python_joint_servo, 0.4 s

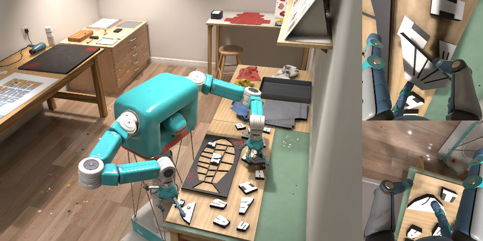R joints 54 84 -59 130 85 -81 -22, 342 -337 87, -1 0 -100, 15 99 0, 50, tips 0 -32 124, 96 0 109, 0 32 124, -96 0 108. L joints 67 42 -58 94 -104 96 141, 483 171 85, 0 0 -100, 19 98 0, 53, tips 0 32 123, 86 0 116, 0 -34 123, -87 0 116. Torso joints 420. Base. Camera 1084 -1125 1212, -54 65 -54, 79 61 -4
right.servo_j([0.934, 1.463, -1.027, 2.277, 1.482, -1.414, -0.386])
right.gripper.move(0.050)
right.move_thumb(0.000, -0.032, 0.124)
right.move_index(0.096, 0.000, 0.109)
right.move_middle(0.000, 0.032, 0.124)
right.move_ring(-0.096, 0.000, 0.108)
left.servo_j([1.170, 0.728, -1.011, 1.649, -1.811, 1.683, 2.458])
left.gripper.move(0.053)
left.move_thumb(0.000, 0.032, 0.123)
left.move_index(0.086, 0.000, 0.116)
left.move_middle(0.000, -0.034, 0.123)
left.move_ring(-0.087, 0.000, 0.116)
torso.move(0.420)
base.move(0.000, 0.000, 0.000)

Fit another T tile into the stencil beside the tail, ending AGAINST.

right.servo_j([0.954, 1.406, -1.038, 2.301, 1.459, -1.443, -0.441])
right.gripper.move(0.049)
right.move_thumb(0.000, -0.031, 0.123)
right.move_index(0.095, 0.000, 0.109)
right.move_middle(0.000, 0.031, 0.124)
left.servo_j([1.230, 0.625, -1.077, 1.675, -1.803, 1.674, 2.078])
left.gripper.move(0.038)
left.move_thumb(0.000, 0.028, 0.123)
left.move_middle(0.000, -0.028, 0.122)
base.move(0.001, 0.000, -0.001)
